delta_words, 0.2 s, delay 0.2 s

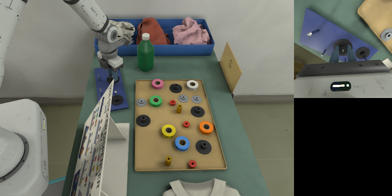R -146 655 706, 0 100 0, 74 0 -67, 22. Base. Camera 720, 1 75 66, 100 -1 0

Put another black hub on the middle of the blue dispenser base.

R down 30 close 5 B500500500
